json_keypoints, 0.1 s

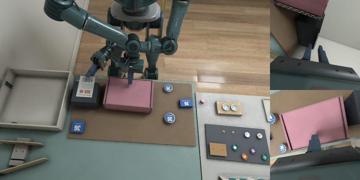R 456 4 103, 36 -2 -93, -5 -100 1, 0. L 429 -205 84, 87 -47 -13, 14 0 99, 22. Base. Camera 888 41 926, -43 -1 -90, -6 100 2
{"right": {"points": [411.8, 7.4, 215.2, 456.0, 14.4, 103.4, 455.0, -5.5, 103.5]}, "left": {"points": [324.5, -148.9, 99.3, 432.5, -204.9, 104.7, 426.5, -204.9, 63.2]}, "base": [0.0, 0.0, 0.000]}

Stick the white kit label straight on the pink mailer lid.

{"right": {"points": [411.9, 7.3, 215.0, 456.3, 14.5, 103.2, 455.2, -5.7, 103.3]}, "left": {"points": [324.5, -148.9, 99.4, 431.0, -204.9, 93.9, 428.0, -204.9, 74.1]}}
